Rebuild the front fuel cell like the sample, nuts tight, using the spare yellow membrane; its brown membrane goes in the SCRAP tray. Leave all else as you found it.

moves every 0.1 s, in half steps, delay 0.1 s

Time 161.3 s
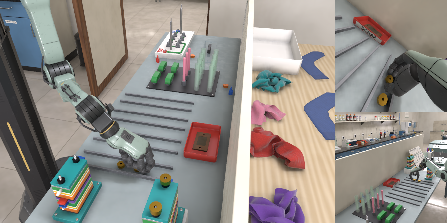C536 R472680415500600500597500475032t520531648i531582650m508581650r487549580e393631489

Rt500503500i500496500m500495500
Rt500503500i500496500m500495500
Rt500503500i500496500m500495500
Rt500503500i500496500m500495500
Rt499499500i500496500m500501500
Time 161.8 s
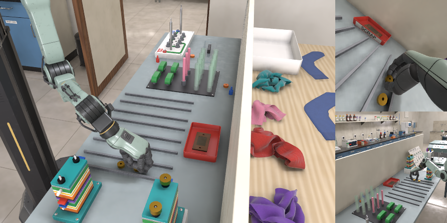C536 R472680415500600500597500475022t520534649i531576650m508574650r487549580e393631489

Ri500496500
Ri500496500
Rt501505499i500500499m500496499
Rt502511498i499499499m499494498r500500497
Rt501509499
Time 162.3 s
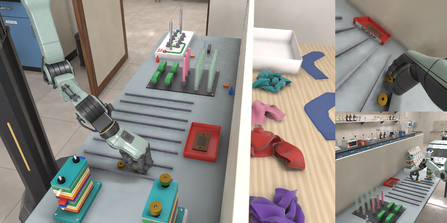C536 R472680415500600500597500475020t519534648i531573649m508573650r487549579e393631489

Rt501508498i499497499r500500496
R500496500t500509498i500495499m500495499r500500497
R500488500t500510497m500495498r500500497
R500478500m500494498r500500497
R500472500r500501497
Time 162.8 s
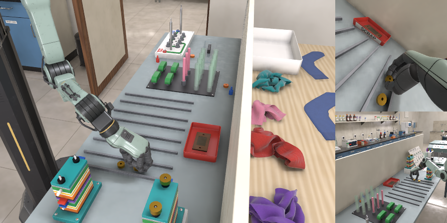C536 R472679415500600499597500475019t520536648i531573650m508573650r487549574e393631489

R500480500502500500500t501510498r500501497
R500492500
Rt501512497i499495498m500493497r500501497
Rt501513497i499494498
R500496500t501515496i499493498m500492497r500501498
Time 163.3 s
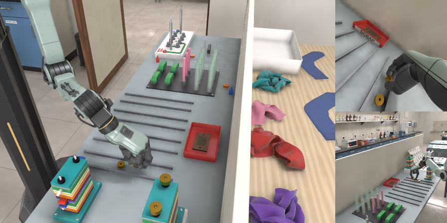C536 R472675415500600500597500475018t520535648i531573649m508573650r486550569e394631488

R498476500i499494498r500501499
R496450498m499492497
R489426491
R479412482500498500500
R471408478
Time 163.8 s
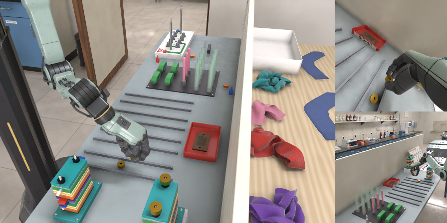C536 R470663414500600500597500475018t520536648i531572649m508573650r486552568e394630487

R468408474500498500500
R464414469502496500500
R456422463502496502500
R445440450500496502500
R436462439500496500500
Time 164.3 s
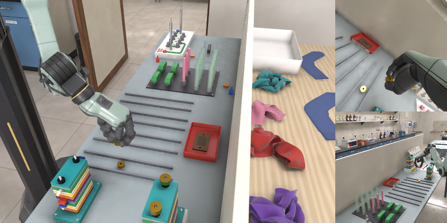C536 R460640405500600499598500478018t520536648i531572649m508573650r486552568e396627475

R431482433502496500500
R429494431502496502500
R429498431500496502500
R429500431
R432500435500496500500
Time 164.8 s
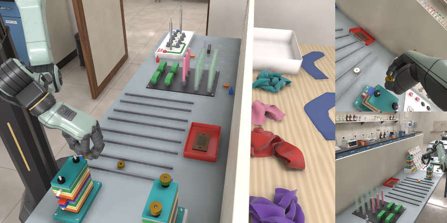C536 R440636387500600500598500482018t520536648i531572649m508573650r486552568e392621461

R440500442
R455502455
R468506470498498502500
R483506483
R493504491
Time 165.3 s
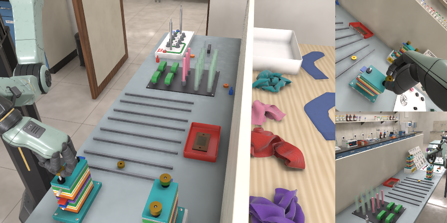C536 R427638374500600500599500485018t520536648i531572649m508573650r486552568e387616451

R496502498
hold
hold
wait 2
R502500500
R504502502
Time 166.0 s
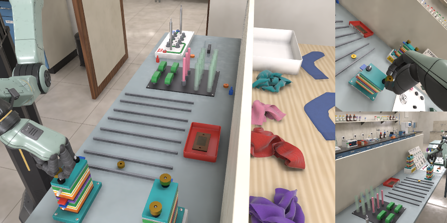C536 R427638373500600500599500484018t520536648i531572649m508573650r486552568e386615451

R504504502
R502506500
R500508500
R500508500
R500506500
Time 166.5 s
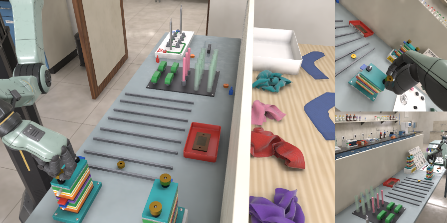C536 R427640373500600500599500485018t520536648i531572649m508573650r486552568e387616451

hold
hold
R500506502
R500510500t500511497i499496499m500494497
R500508500t500504499i500499499m500498499
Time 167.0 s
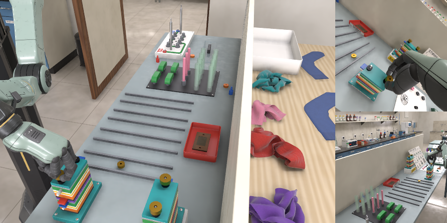C536 R427641373500600500599500484018t520535648i531572649m508573650r486552568e387616452

Rt500500499i500501500m500501500
Rt500499500
Ri500501500m500501500
Ri500501500m500501500
Rt500498500i500503500m500503500
Rt500494500i500508500m500509500r500499503
Rt500492500i500509501m500509500r500498507
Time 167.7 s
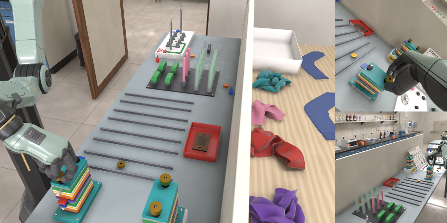C536 R427642373500600500599500484025t520532649i531576649m508576650r486552568e387616452

Rt500496500r500497508
Rt500501500r500499506
Rt500502500r500499505
R504500502
R521504512
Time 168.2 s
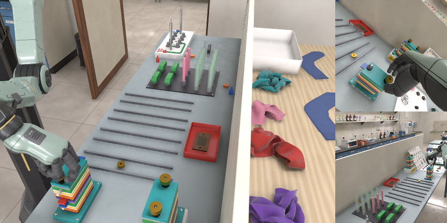C536 R427642373500600500599500484037t520528649i531583650m508584650r487549577e387616452

R539508519r500500501
R545506513
R544502497
R534500478t499508499
R521498463t496508499
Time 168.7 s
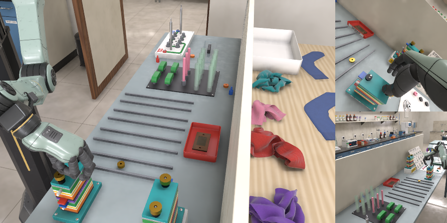C536 R437643376500600500599501484041t523524649i531583650m508584650r487548580e390617454

R499498458t493507499
R477500462t491502500
R459502479t492496500
R454502499t494492501
R464502522t498489501
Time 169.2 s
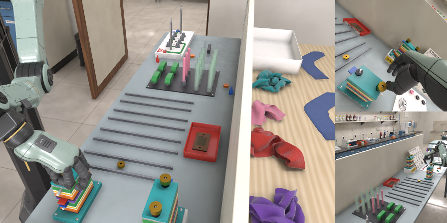C536 R435643368500600500599500484027t517538647i531583650m508584650r487548580e390613448

R480500535t501490502
R501500538t505493501
R522500536t507497501
R537500521t508501500
R542500501t507506500
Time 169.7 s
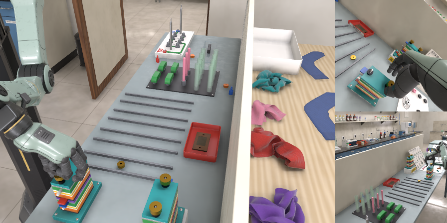C536 R432643376500600500599500484046t516519649i531583650m508584650r487548580e388617454

R536500478t504510499
R521500463t499512499
R499498458t495510499
R477500462t491505500
R460500477t490499500
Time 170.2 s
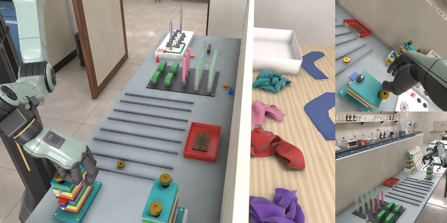C536 R439643371499600500599501484032t527533648i531583650m508584650r487548580e392614450

R454500497t491493501
R463502519t495488502
R477502537t499487502
R499502540t504489502
R522500536t507494501
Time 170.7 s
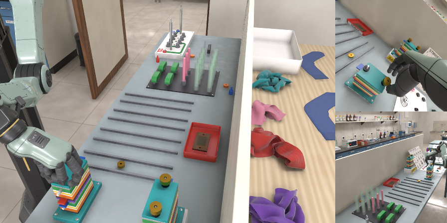C536 R430643372500600499599500484038t511526648i531583650m508584650r487548580e388615451

R537500521t508499501
R542500501t508505500
R535500480t505510499
R522500465t500514499
R499500460t496511499
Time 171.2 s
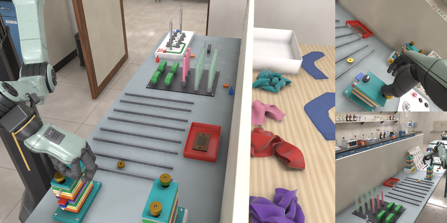C536 R438643375500600500599500484045t526520650i531583650m508584650r487548580e391616453

R479500460t491511499
R462500475t489502499
R454500495t489495500
R461502519t492489502
R472502534t497485503
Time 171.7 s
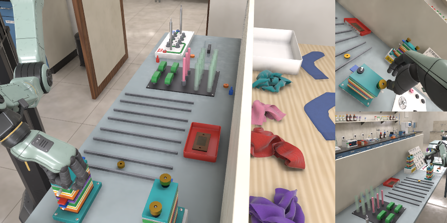C536 R433643368500600500599500484023t518542645i531583650m508584650r487548580e389613448

R476502530t503486503
R479500517t508491502
R488500505t506497501
Rt504502500
hold
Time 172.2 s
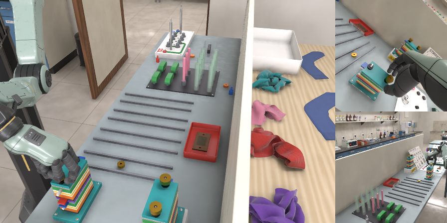C536 R427643373500600500599500484040t518524649i531583650m508584650r487548580e386616453

Rt501503500
R504498502
R521500512t500501500
R541500519
R547500513
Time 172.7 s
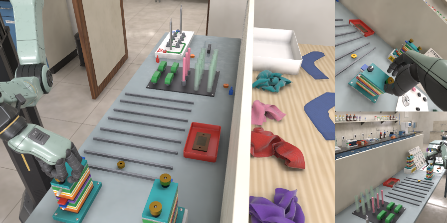C536 R429643374500600500599500485037t519528649i531583650m508584650r487548580e387617453

R546498499t500504499
R534500478t498508499
R519500463t496508499
R497498458t493506499
R477500462t491501499
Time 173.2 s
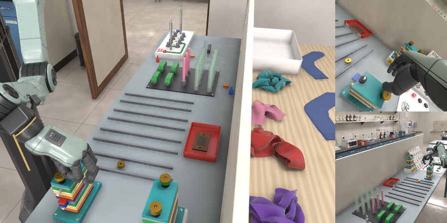C536 R439643372499600500599501484032t524532648i531583650m508584650r487548580e391615451

R461500479t493497500
R456500499t495493501
R464500522t498491501
R477502537t501490502
R501502542t505492501
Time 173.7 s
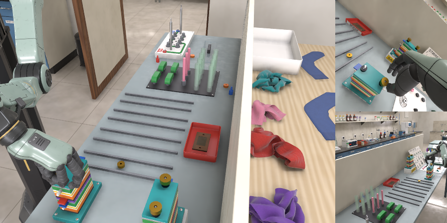C536 R430643370500600499599500484035t512530648i531583650m508584650r487548580e388614449

R519500539t507496501
R539500523t508501500
R548500499t507505500
R540500477t503508500
R523500460t500509500
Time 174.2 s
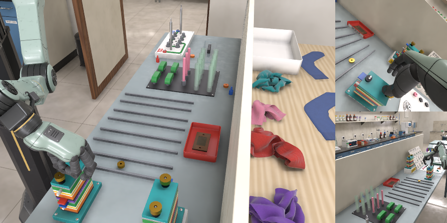C536 R438643376500600500599500484043t523522649i531583650m508584650r487548580e390617454

R497500454t496507499
R473500460t494504499
R455500481t495500500
R448500500t496496501
R458500525t498493501
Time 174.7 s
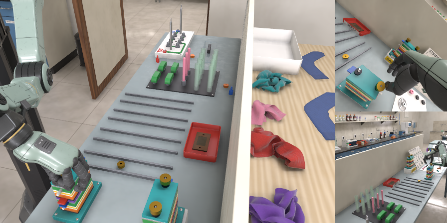C536 R434643367500600500599500484029t518536647i531583650m508584650r487548580e390612447

R475500540t500493501
R503500546t503495501
R525500538t504498500
R543500519t504501500
R550500498
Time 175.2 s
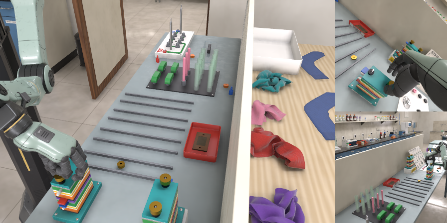C536 R432643376500600499599500484041t519523649i531583650m508584650r487548580e388618454

R540500475t501506499
R523500460t499505499
R497498456t494504499
R473500460t494501500
R455500479t496499500
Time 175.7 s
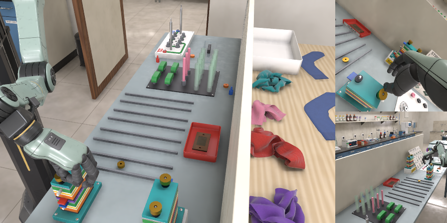C536 R439643369500600500599500484033t522532648i531583650m508584650r487548580e392613449

R448500500t497496501
R458500525t499495501
R475500538t500496501
R484500529t502498500
R485502513t503499500
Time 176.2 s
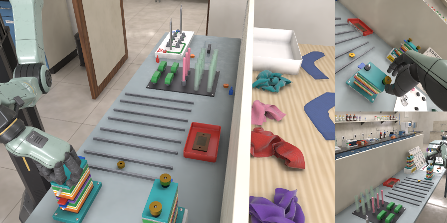C536 R429643373500600499599500484038t516527649i531583650m508584650r487548580e387615451

Rt502500500
Rt501501500
Rt501501500
hold
Rt500502500i500497500m500498500
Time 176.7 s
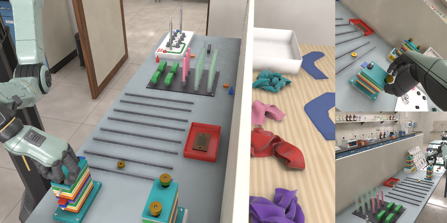C536 R427643373500600500599500484037t519528649i531583650m508584650r487548580e386616453

Rt500505500i500494500m500495500
R498500500t500505500i500494500m500495500
Rt500505500i500494500m500495500
Rt500504500i500494500m500495500
Rt500504500i500494500m500495500
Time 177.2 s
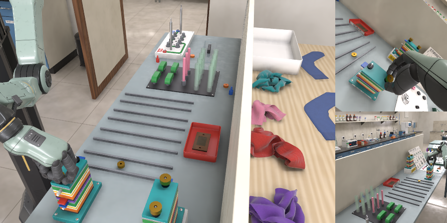C536 R427643373500600500599500484024t519534649i531576650m508578650r487548580e386616453

Rt500504500i500493500m500495500
Rt500501500i499497499m500499500
Rt501511497i498493498m500495498r500500498
Rt502523492i498489495m500490495r500500496
R500500500500504500500t503530489i497484494m499487494
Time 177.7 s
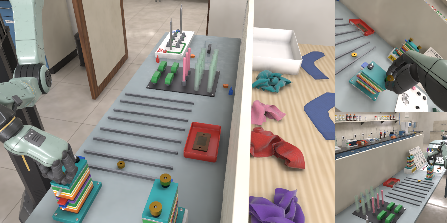C536 R427643373500600500599500485017t519537649i531572651m508574650r487548578e386616453

R500498500500520500500m499487494r500500496
R500498500500538500500t503529489i497483494m499486494r500500497
R500498500500548500500r500500497
R500498498500550500500t506529489i497484494r500501497
R500498498498550500500t507526491i497487495m500487495r500501497
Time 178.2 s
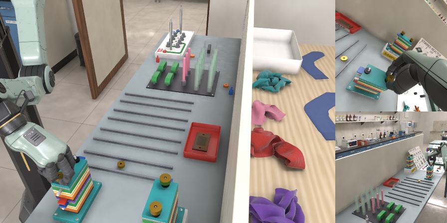C536 R427643374500600501590500457014t516538648i532570650m508573649r487548573e386620458

R500498498498550500500t508522493i497489496m500490496r500501497
R500498498500550500500t509525492i496488496m499488495r500501497
R500498498500550500500t510528490i496486495m499486494
R498498498498550502500t511529489m499485493r500501498
R498498498498550502500t513529489r500502499
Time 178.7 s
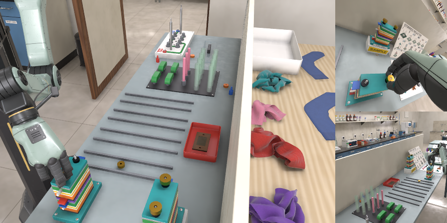C536 R427643374501600500561500421014t513538648i532569650m508574650r487550568e388625468

R496498498500552500500t514529489
R496498496500552500500m499484493
R494498496500552502500t519529489m499483492
R494498498500552502500
R502498502500550502500t519529489i496484493m499488494
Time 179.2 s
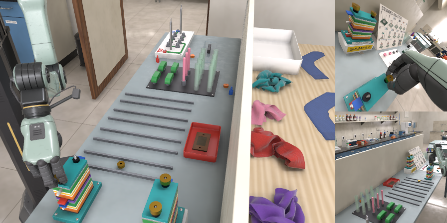C536 R427643373501600500519500402013t511539647i532571651m508570648r486552567e391627473

R506498502500546502500t520529489i495482492m499491496
R504498502500530502500
hold
hold
hold
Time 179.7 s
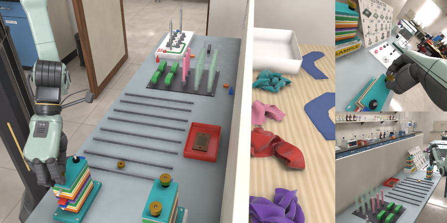C536 R427643373500600499493499400015t517538648i531571650m507573649r486552567e395626474

hold
R500498500500504500500t508516496i498491497m500493498
Rt499500500i500499500m500499500
Rt500499500i500501500m500501500
hold
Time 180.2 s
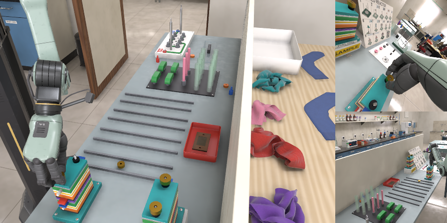C536 R427643373500600500492499400016t517537648i532571650m507573649r486552567e395626474

Rt501500500i499501500m500501500
Rm500501500
Rt502496499i499505499m500505499r500500501
Rt503492500i499511499m500510500r500498505
Rt503492500i499513499m501510501r500499506
Rt501496501i500507500m501505501r500499506
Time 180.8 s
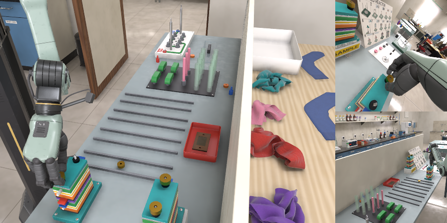C536 R427643373500600500491500400029t518532648i531579650m507580649r487551569e395626474

Rt500499500i500501500r500499506
Rm500499500r500498505
R498500500500482500500r500498504
R498500500502452500500i500499500r500499502
R498500500500432500500
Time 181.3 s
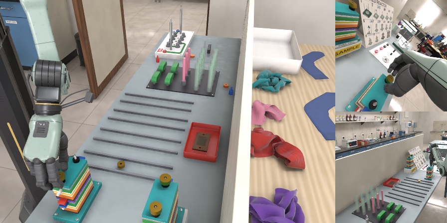C536 R427643373500600500493500400038t519528648i531585650m508584650r487549578e394626474

R498500500500424498500
R500500500500424498500
R500500500500424498500
R500500500500422500500
R500500500500422500500
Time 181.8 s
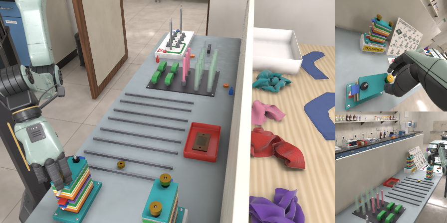C536 R427643373500600500561500421037t519528648i531584650m508584650r487548579e388625469

R500498498502420498500
R498498498502416498500
R498498500500434498500
R500500500502468500500
R502500502502492500500
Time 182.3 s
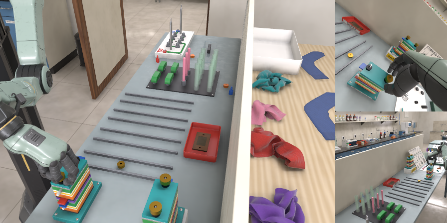C536 R427643373500600499598500481037t519528648i531584650m508584650r487548579e386617454

hold
hold
R519500513
R540500525
R551498516
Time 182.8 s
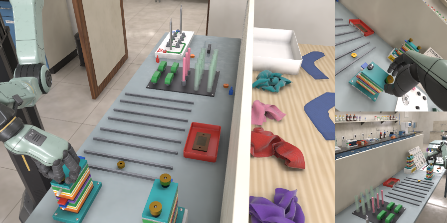C536 R428643374500600500599500484037t519528648i531584650m508584650r487548579e387617453

R552498498t500503500
R540500477
R523500458t497507499
R497500454
R473500462t496501500
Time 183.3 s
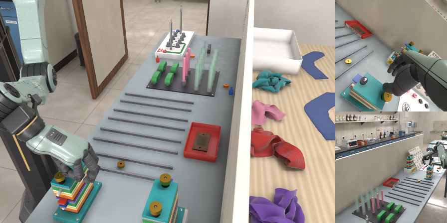C536 R439643374500600500599500484036t523529649i531584650m508584650r487548579e392615451

R457498481
R452498503t499497501
R462500525t500497500
R477500540t502495501
R503500542t504497500
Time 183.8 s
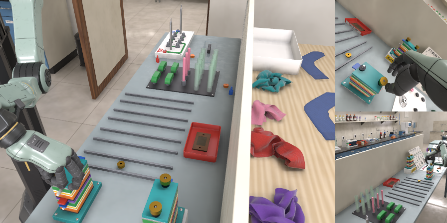C536 R430643369500600500599500484035t516530648i531584650m508584650r487548579e388614449

R525500538t505499500
R543500521t504502500
R550500498t502503500
R540500475t500505500
R523500460
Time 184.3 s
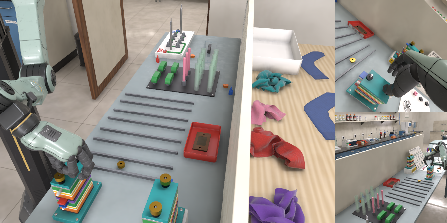C536 R437643376500600500599500484041t523524649i531584650m508584650r487548579e390617454

R497500456t496503499
R475500462t496501499
R455498479t496498500
R450498500t497496501
R460500525t499495501
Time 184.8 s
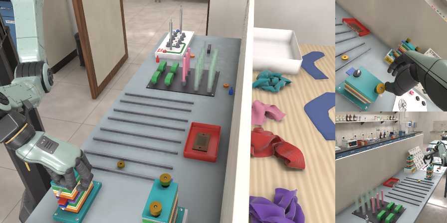C536 R435643367500600500599500484032t519533648i531584650m508584650r487548579e390612447

R477500542t501495501
R505500544t502497500
R528500536t503499500
R543500519t503502500
R548500497t502504500
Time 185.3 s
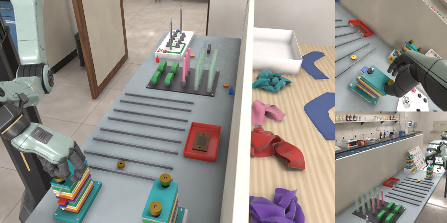C536 R430643375500600500599500484041t517524649i531584650m508584650r487548579e388618454

R540500475t500506500
R523500458t498506499
R497500454t496504499
R475500460t496501499
R455500479t496498500
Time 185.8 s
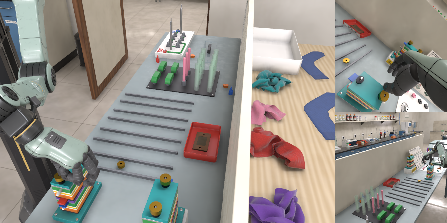C536 R440643371500600500599500484035t522530649i531584650m508584650r487548579e392613449

R450498500t498496501
R462500525t499496501
R475500538t501495501
R484500529
R485502513t503499500
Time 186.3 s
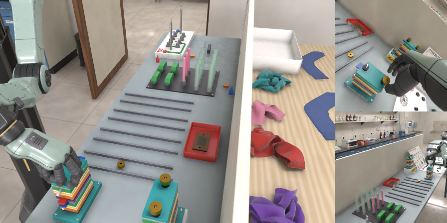C536 R429643371500600500599500484038t516528649i531584650m508584650r487548579e387615451

R490502503t502501500
hold
hold
hold
Rt500502500m500498500
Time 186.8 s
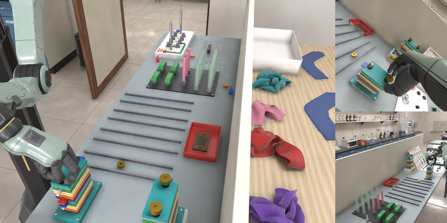C536 R427643373500600500599500484037t519528649i531584650m508584650r487548579e386616453

Rt500505500i500496500m500495500
Rt500505500m500495500
Rt500505500i500496500m500495500
Rt500505500i500496500m500495500
Rt500504500i500496500m500495500
